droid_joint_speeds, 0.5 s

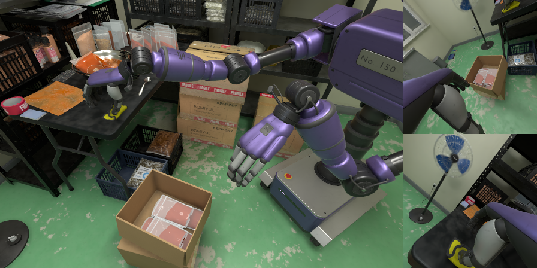R joints 83 15 -8 37 -15 -62 34, 1191 -670 784, 21 -17 -96, 75 -60 27, 79, tips 26 27 217, 37 132 220, 7 132 220, -22 133 213, -48 136 191. L joints 51 -18 -34 100 -11 -116 32, 737 -79 726, -12 0 -99, -99 0 12, 168, tips 26 19 216, 37 -182 218, 7 -183 219, -22 -184 213, -49 -181 180. Torso joints 227. Camera 1219 294 1402, -39 -63 -68, -86 50 3

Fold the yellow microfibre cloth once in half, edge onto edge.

[0.02, 0.01, -0.01, 0.01, -0.02, 0.03, 0.01, 0.52, -0.001, 0.006, 0.002, 0.000, 0.000, 0.000, 0.000, 0.000, 0.000, 0.000, 0.000, 0.000, 0.000, 0.000, 0.000, 0.00, 0.00, 0.00, 0.00, 0.00, 0.00, 0.00, 0.00, 0.000, 0.000, 0.000, 0.000, 0.000, 0.000, 0.000, 0.000, 0.000, 0.000, 0.000, 0.000, 0.000, 0.000, 0.000, 0.000]
